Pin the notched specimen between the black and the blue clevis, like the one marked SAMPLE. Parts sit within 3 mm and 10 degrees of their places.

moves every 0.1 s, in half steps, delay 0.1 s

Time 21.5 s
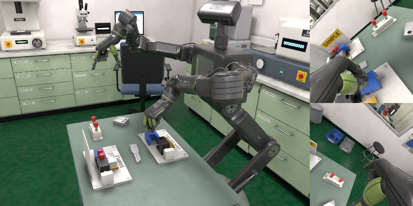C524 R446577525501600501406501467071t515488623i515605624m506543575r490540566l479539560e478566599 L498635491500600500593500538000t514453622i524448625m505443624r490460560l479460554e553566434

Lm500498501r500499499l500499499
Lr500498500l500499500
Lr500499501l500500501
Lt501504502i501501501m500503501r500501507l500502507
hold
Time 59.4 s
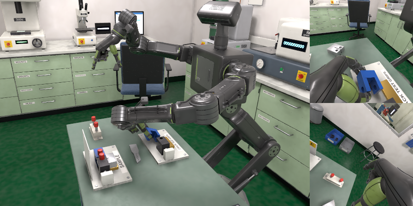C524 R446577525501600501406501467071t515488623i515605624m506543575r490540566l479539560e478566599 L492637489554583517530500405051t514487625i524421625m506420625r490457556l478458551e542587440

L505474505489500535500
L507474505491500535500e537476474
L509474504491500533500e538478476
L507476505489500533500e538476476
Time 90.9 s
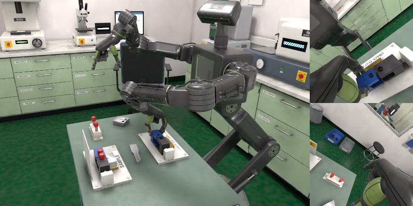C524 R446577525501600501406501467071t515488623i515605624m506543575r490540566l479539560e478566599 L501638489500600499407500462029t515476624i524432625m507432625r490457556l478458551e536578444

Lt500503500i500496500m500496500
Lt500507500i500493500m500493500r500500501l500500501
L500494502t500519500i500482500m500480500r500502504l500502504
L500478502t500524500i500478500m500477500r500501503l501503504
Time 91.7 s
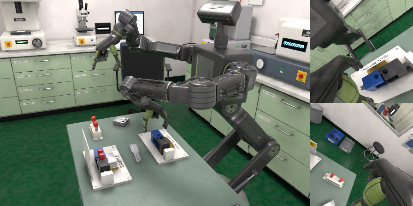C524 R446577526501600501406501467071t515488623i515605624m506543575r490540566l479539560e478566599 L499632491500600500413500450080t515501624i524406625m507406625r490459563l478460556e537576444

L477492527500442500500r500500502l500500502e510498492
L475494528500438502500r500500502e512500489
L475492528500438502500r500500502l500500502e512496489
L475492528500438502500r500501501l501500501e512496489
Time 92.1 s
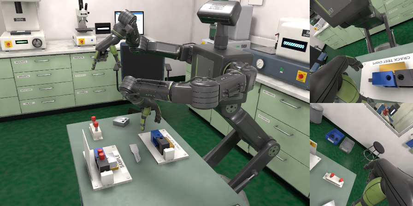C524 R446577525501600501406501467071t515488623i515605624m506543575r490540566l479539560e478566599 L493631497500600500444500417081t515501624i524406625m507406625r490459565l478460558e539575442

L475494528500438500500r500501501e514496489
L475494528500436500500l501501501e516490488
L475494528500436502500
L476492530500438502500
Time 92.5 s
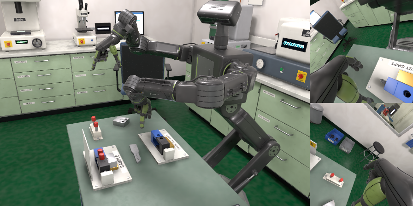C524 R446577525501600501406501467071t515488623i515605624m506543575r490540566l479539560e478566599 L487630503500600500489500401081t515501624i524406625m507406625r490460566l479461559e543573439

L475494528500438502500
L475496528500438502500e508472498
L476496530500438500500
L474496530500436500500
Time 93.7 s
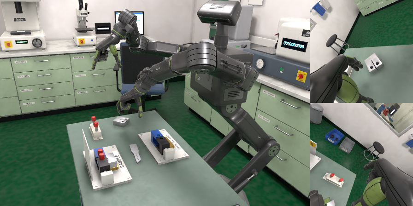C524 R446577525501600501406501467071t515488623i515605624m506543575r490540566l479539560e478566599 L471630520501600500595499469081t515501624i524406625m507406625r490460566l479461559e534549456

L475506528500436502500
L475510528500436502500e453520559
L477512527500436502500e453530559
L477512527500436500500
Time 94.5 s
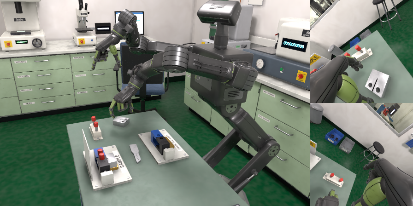C524 R446577526501600501406501467071t515488623i515605624m506543575r490540566l479539560e478566599 L459636532500600500580500560081t515501624i524406625m507406625r490460566l479461559e516560484

L480514523500442500500e472588559
L483510518500450500500e482578551
L490508512498462500500e491560543
L495504507498478502500e496536528
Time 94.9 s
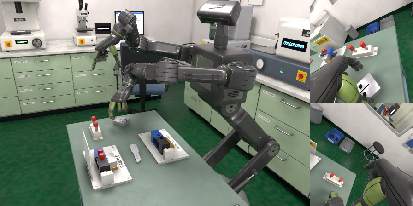C524 R445577526501600501406501467071t515488623i515605624m506543575r490540566l479539560e478566599 L455639536501600500553500585081t515501624i524406625m507406625r490460566l479461559e512576496

L500500502500492502500
hold
hold
hold
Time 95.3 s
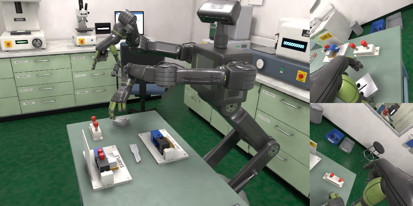C524 R446577526501600501406501467071t515488623i515605624m506543575r490540566l479539560e478566599 L455639536500600500550500587081t515501624i524406625m507406625r490460566l479461559e512578497

hold
hold
L501498496
hold
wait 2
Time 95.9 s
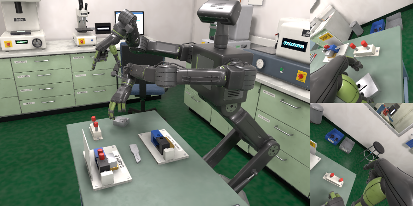C524 R446577526501600501406501467071t515488623i515605624m506543575r490540566l479539560e478566599 L455639536500600500550500587081t515501624i524406625m507406625r490460566l479461559e512578497

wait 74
Rt500506502i500488502 L504510499t500495500i500505500m500505500e498516502
Rt500512502i500483502e501504496 L504522499500498500500e500534502
Rt500511501i500484501 L504526499t500495500i500505500m500505500e499538504
Rt500511500i500489500 L502524500500500500500t500495500i500505500m500505500e502532500
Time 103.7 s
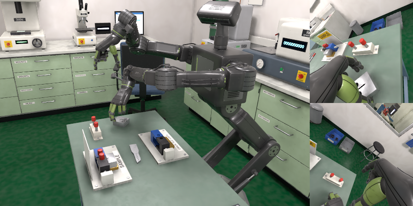C524 R446577526501600501406501467053t515498625i515590626m506543575r490540566l479539560e478566599 L455643536500600500549500587071t515497624i524411625m507410625r490460566l479461559e512583497

Rt500509500i500489500 L502524500t500495500i500505500m500505500e502528500
Rt500510500i500489500 L504522499t500496500i500505500m500505500e501526504
Rt500511500i500489500 Lt500496500i500505500m500505500
Rt500509500i500495500 L502502500t500496500i500505500m500505500
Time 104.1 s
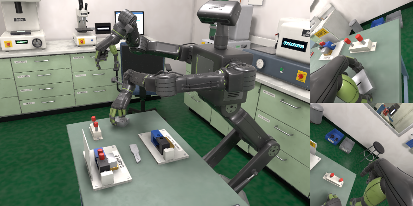C524 R446577526501600501406501467035t515510625i515576626m506543575r490540566l479539560e478566599 L455647536500600500549500587060t515492624i524417625m507416625r490460566l479461559e512587497

Rt500509500i500496500 Lt500496500i500505500m500505500
Rt500504500i500499500 Lt500496500i499500500m500505500
Rt500506499i501489498m500500499r500500499l500500499 Lt500499500i500501500m500501500
Ri500499500m500501500r500501500l501500500 Lt500486499i499507500m500506499r500500498l500500499
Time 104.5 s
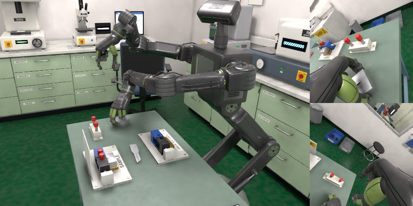C524 R446577526501600501406501467024t515518625i515572625m506543574r490540566l479539560e478566599 L455648536500600500549500587056t515490624i524418625m507420626r490460566l479461559e512588497

Rt501510498i501491498m500500499r500500499l500500499 Lt501473495i499514498m499513496r500500497l500500497
Rt500501500i499504500m500500501r500500501l500500501 Lt503464492i498519497m499518495l501500497
Ri499503500 Lr500500497
Rt499497501 Lt503464491i499521497m500519495r500500497l501499497
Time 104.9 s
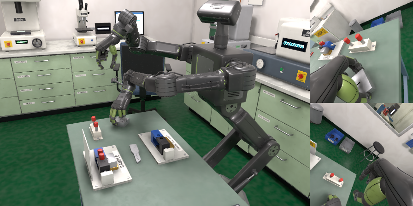C524 R446577526501600501406501467019t516522624i515570625m506543574r490540566l478539560e478566599 L455648536500600500549500587052t515487624i523419625m506421625r490460563l479461557e512588497

Lr500500497
Lr500500497l500500498
R504496499 Lr500500497l500500498
R506496499
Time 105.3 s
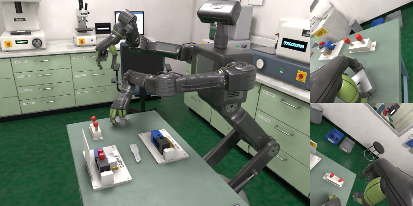C524 R446577526501600501406501467021t515521624i515572625m506543575r490540566l478539560e478566599 L455648536500600500549500587052t515487625i524420626m507421625r491460560l479460554e512588497

hold
Lt503463490i498520496r499499498l500499499
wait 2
L505480497500502500500r500499499l500499499
L511464496500506500500
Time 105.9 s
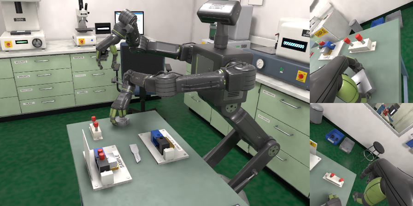C524 R446577526501600501406501467021t515521624i515572625m506543575r490540566l478539560e478566599 L455647536500600500549500587052t515487624i524420625m507421625r490459557l479459552e512587496

L527456492500520500500
L548456486498536498500t504463490r500498499
L565448478498550498500
L575442476500558498500e524456409
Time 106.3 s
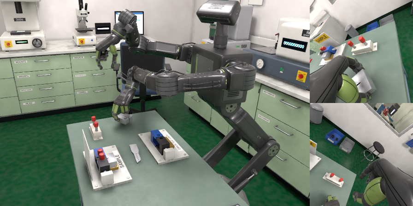C524 R446577526501600501406501467021t515521624i515572625m506543575r490540566l478539560e478566599 L462640534501600499566500575052t515487624i524420625m507421626r490458556l478458551e514582483

L579444475499562496500e533456405
L579452475497562497500e539464412
L578458471497562497500e547470412
R502500498 L577462467498560498500e556476408
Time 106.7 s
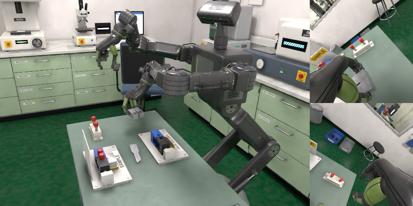C524 R446577526501600501406501467021t515521624i515572625m506543575r490540566l478539560e478566599 L479629528501600497592500538052t515487624i524420625m507421626r490457556l478458551e522573463

R498518490500496500500 L578472461498562498500e568486406
R492538481500492500500 L576478455498562498500e582494403
R486564472500488500500 L575486449498560498500e598500402
R482584465500486502500 L575492447498560498500e613506404
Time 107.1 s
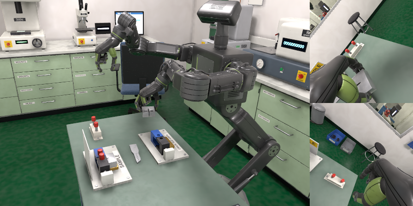C524 R444583523501600501407501463021t515521624i515572625m506543575r490540566l478539560e477571598 L496625519499600495600500493052t515487624i524420625m507421626r490457556l478458551e540572442

R480592461498484502500 L576494445498562498500e629504415
R477594460498484500500 L576496445498562498500e638510428
R478594462498484500500 L570500446498562498500e641516441
R478592462498484502500 L562506446498560500500e635516461
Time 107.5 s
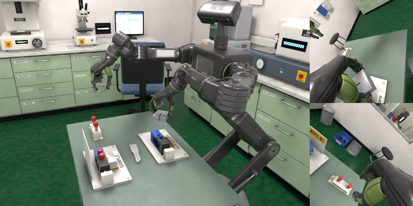C524 R440604514501600501412501453021t515521624i515572625m506543575r490540566l478539560e477582595 L512625507497600494586500449052t515488624i524420625m507421626r490457556l478458551e569575426

R480592463498484502500 L550518444498560500500e618520477
R481582467498484500500 L537528445498560500500e592518491
R484564475498488500500 L521540444498558500500
R488546484500492500500 L509548447498554500500
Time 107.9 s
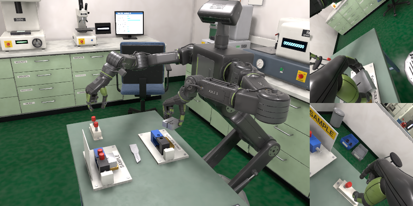C524 R435623505501600500418501442021t515521624i515572625m506543575r490540566l478539560e479591590 L522631494494600495555499417052t515488624i524420625m507421626r490457556l478458551e590579423

R494520493 L503542458498544502500
L502528471498532502500
R501496504 L503512487498518500500
Lt504463490m498519494
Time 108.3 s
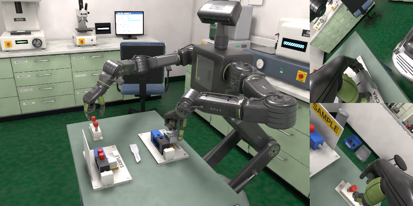C524 R434628504500600500420501440021t515521624i515572625m506543575r490540566l478539560e479592589 L522639486492600497529499404052t515488624i524420625m507421626r490457556l478458551e592581422

hold
hold
hold
R502498502
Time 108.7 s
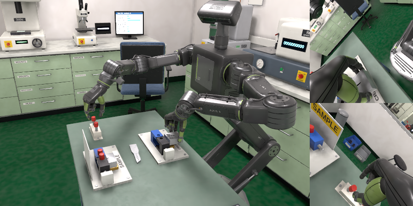C524 R434628504500600500420500440021t515521624i515572625m506543575r490540566l478539560e479592589 L522640486492600497528499404052t516488625i524420625m506422626r490457556l478458551e591581422

R503498503
R501498504 L499494504
hold
L501494504
hold
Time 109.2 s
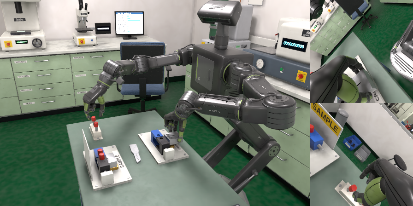C524 R434628504500600500420500440021t515521624i515572625m506543575r490540566l478539560e479592589 L522640486492600497528499404052t517488625i524420625m506422626r490457556l478458551e591581423

hold
L496502501500500502500
L488508501501500504500t501463490m500518494
L485504499
R501498504 L487498497
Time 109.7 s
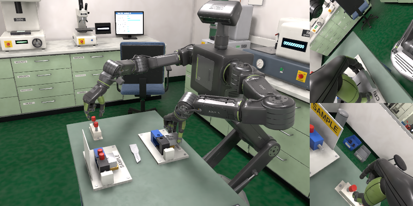C524 R434628504500600500420500440021t515521624i515572625m506543575r490540566l478539560e479592589 L520642486491600497528500404052t516488625i524420625m506421626r490457556l478458551e590582423

L485494497
L483492496
L478494492
L476494491
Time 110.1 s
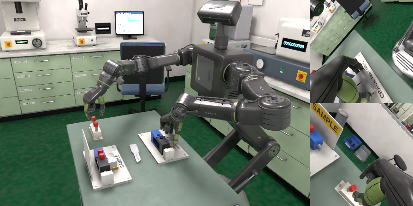C524 R434628504500600500420500440021t515521624i515572625m506543575r490540566l478539560e479592589 L516642484491600497528500404052t515488624i524420625m507421626r490457556l478458551e587582423

L480494494
L487494497
hold
hold
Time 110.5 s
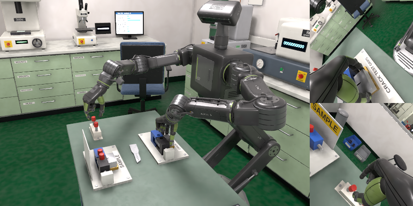C524 R434628504500600500420500440021t515521624i515572625m506543575r490540566l478539560e479592589 L512642482491600497528500404052t515488624i524420625m507421626r490457556l478458551e584582423

hold
L500494502
Rt500506500i500496500 L500498502500500500500t502471494i498514498m499514496
R503510503498500500500 Lt500490499i499505500m500505499
R503522505t500506500 Lt500501500i500499500m500499500
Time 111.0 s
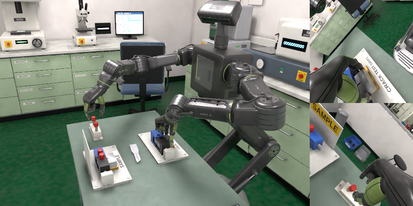C524 R434628504500600500420500440018t515524624i515570625m506543575r490540566l478539560e479593590 L512642482491600498528500404053t515488624i524420625m506421626r490457556l478458551e584582423

R504528507t500505500i500496500 L500496502t500503500i501497500m500497500
R503526503t500504500 Lt500504500i501495500m500495500
R502522502t500504500i500496500 L502496502t500513499i500485499m500485499r500502504l500500503
R502518502t500504500i500496500 L502494502t500511500i499489500m500489500r500501504l500501503
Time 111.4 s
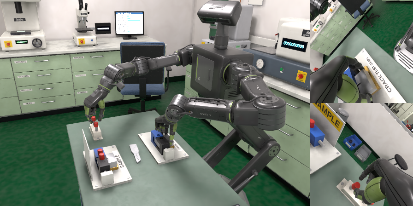C524 R434634504500600500420500440010t515530624i515566625m506543575r490540566l478539560e479596591 L512641482490600497528500404061t515492624i525416626m506417626r490457556l478458551e584582423

Rt500504500i500496500 L503480503t500506500i499495500r500502507l501502506
R500502502t500504500i500496500 L501464504t500499500m500499500
Rt500501500i500499500l500500499 L500460502r500500504l500500503e500484498
Rt500506498i500495498m500500498r500500498 L500464502r500500502l500500502
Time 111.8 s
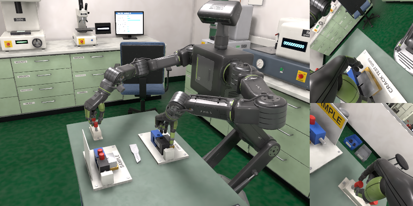C524 R434636504500600499420500440006t515533625i515563626m506543575r490540566l478539560e479596591 L512636482490599497528500404078t515500624i524407626m506407626r490460563l479461557e585580423

Rt500510497i501491497m500500497r500500497l501500497 L500478502r500500502l500500502
Rm500500497
Rt501510497i502491498m500500497r500500497l501501497
Rt501511497m500500497r500500497 Lr500500501
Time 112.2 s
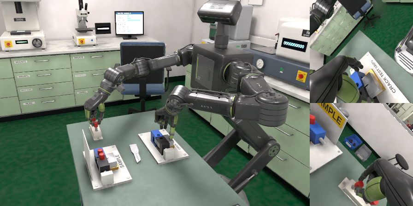C524 R434636504500600500420500440004t515534624i515562625m506543572r490540564l479539557e479596591 L512633482490600497528500404077t515499624i524408626m506407625r490459565l478460559e585579423

Ri501490497m500500497r500500497l500500498
Ri501490497m500500497r500500497l500500498
R501496504m500500497r500500497l500500498
Rm500500497l500501498
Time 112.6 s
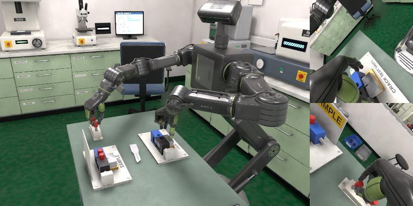C524 R434636504500600499420500440004t515534624i515562625m506544568r490540560l479540555e479596591 L512633482491600497528500404077t515499624i524408626m506407625r490459566l478460559e585579423

Rm500500497r500501497l500501498 Ll500501500
hold
Rm500500497l500501498
Rm500501498r499501499
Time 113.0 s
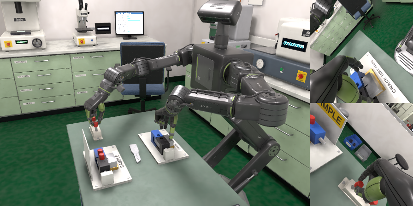C524 R434636505500600500420500440004t515534624i516562625m507544565r490541557l478541552e479596591 L512633482491600497528500404077t515499624i524408626m506407625r490460566l478461559e585579423

R501486504 L505492493
R501466504 L505482476
R506450501r500502499 L507470456502500498500
R518444496 L511460436501500496500
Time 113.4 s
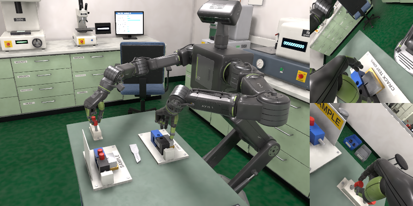C524 R434632505500600499420500440004t515534624i516562625m507545563r490542556l478542551e479593591 L513631479491600497528500404077t515499624i524408626m506407625r490460566l478461559e588579423

R536446486e499484488 L514456419501500496500
R562454476 L514458411501500496500
R583462468 L515468409501500496500
R594462464 L515480405501500496500e513492503
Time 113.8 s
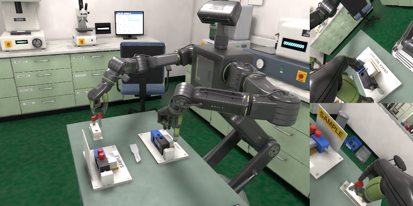C524 R444622500500600499420500440004t515534624i516562625m507545563r490543556l478542551e479590588 L516622460494600499528501404077t515499624i524408626m506407625r490460566l478461559e595579423

R600468462 L514492403499500494500
R600476460 L516496403499500494500
R602484460 L516498404
R604490459 L513498409499500496500
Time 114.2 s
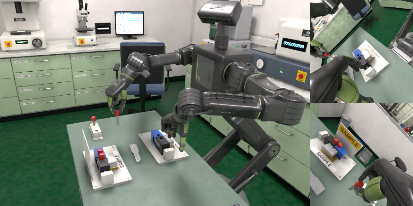C524 R465616491500600499420500440004t515534624i516562625m507545563r490543556l478542551e481587579 L519621438497600500528501404077t515499624i524408626m506407625r490460566l478461559e596578423

R604494459e521476444 L511498426499500496500
R604496459e521452446 L510498449499500496500
R600500462e527436445 L506498472
R599504465e532432446 L502498489e490496502
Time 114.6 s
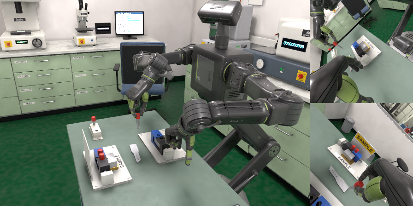C524 R488615482500600500420500440004t515534624i516562625m507545563r490543556l478542551e486578568 L521621423500600501528501404077t515499624i524408626m506407625r490460566l478461559e594579423

R582508470e533440454
R559510477e529466461
R532510489500500500500e517494476 L501498504
R514502497
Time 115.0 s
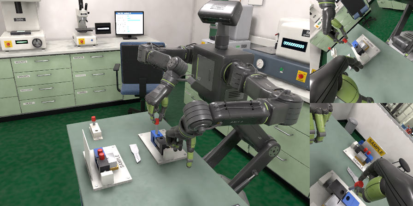C524 R504618475500600500420500440004t515534624i516562625m507545563r490543556l478542551e491570560 L521621423500600500528500404077t515499624i524408626m506407625r490460566l478461559e593578423

hold
hold
hold
R507504505
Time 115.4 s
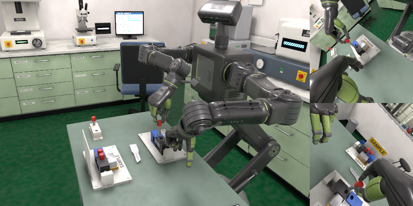C524 R504618475500600500420500440004t515534624i516562625m507545563r490543556l478542551e492570560 L521621423500600500528500404077t515499624i524408626m506407625r490460566l478461559e593578423

R512510508
R510510508
R508508507
R505504505t502511497
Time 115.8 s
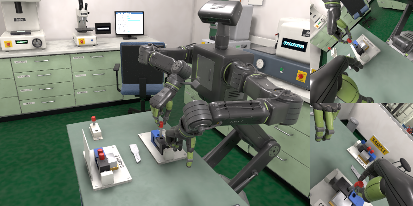C524 R506621476500600500420500441004t515534624i516562625m507545563r490543556l478542551e491571560 L521621423500600500528500404077t515499624i524408626m506407625r490460566l478461559e594578423

hold
hold
R500502502
R500508502
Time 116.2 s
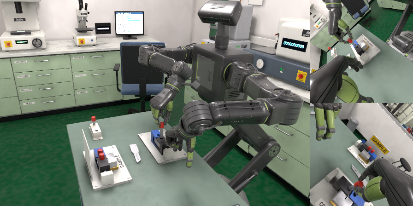C524 R506621476500600500420500440004t516534624i516562625m507545563r490543556l478542551e491571560 L521621423500600500528500404077t515499624i524408626m506407625r490460566l478461559e594578423

R501512504
R503516503
R502522502
R502526502
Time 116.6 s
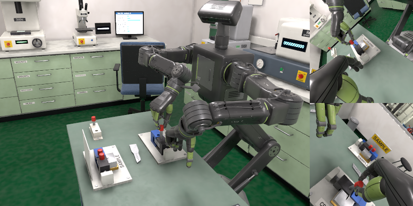C524 R506626476500600500420500440004t516534624i516562625m507545563r490543556l478542551e491573560 L521621423500600500528500404077t515499624i524408626m506407625r490460566l478461559e594578423

R503530503
R503530503
R503526503e501526496
R500518502e502528498 Le500502500
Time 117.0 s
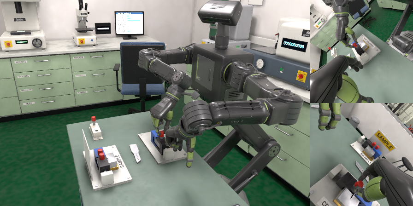C524 R507632476500600500420500440004t516534624i516562625m507545563r490543556l478542551e491578560 L521621423500600500528500404077t515499624i524408626m506407625r490460566l478461559e594577423

R500510502e501522496
R501504504e502518498
Re502512498 Le498504498
hold
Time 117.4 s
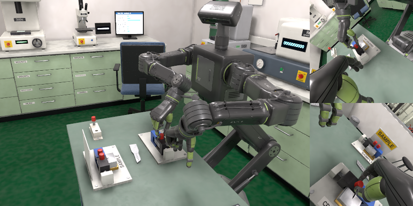C524 R507634476500600500420500440004t516534624i516562625m507545563r490543556l478542551e491582560 L521621423500600500528500404077t515499624i524408626m506407625r490460566l478461559e593579423

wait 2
R502500502t500508498i501492498
Rt500503499i500497499
Rt500499500i500501500
R501496504t500497500i500503500
